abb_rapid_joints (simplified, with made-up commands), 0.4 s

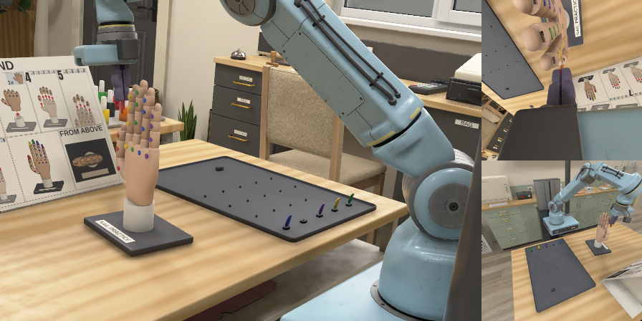R joints -32 45 -39 64 -10 112 150, 619 141 247, -21 0 -98, 17 98 -3, 1. Torso joints 502. Base. Camera -269 901 466, 60 -75 -27, -76 -64 10
MoveAbsJ [-32.1,44.8,-39.4,64.3,-9.8,111.5,150.3], v10, fine, tool0;
g_MoveTo 1.1;
Set_torso [501.9];
Set_base [0.0,0.0,0.0];

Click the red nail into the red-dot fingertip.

MoveAbsJ [-32.6,45.5,-39.7,66.7,-7.2,107.5,151.3], v50, fine, tool0;
g_MoveTo 0.0;
